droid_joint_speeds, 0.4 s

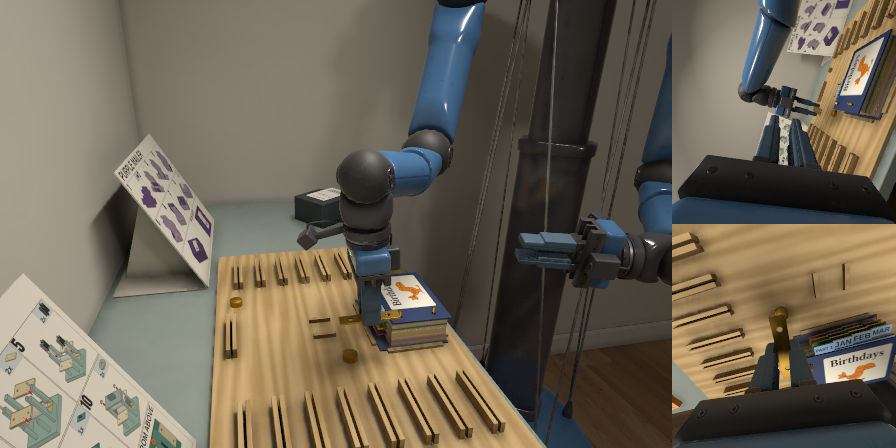R joints -3 24 78 2 -107 -123, 562 -182 103, -8 3 -100, -80 -60 4, 19. L joints 1 -14 102 93 -67 4, 439 18 210, 41 -91 4, -10 -8 -99, 16. Torso joints 747. Base. Camera 1136 71 489, -82 -45 -36, -49 87 1

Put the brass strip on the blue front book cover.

[-0.26, -0.23, 0.37, -0.10, 0.04, 0.07, 1.00, -0.01, 0.01, -0.01, 0.00, 0.01, 0.00, 0.83, 0.000, 0.000, 0.000, 0.000]
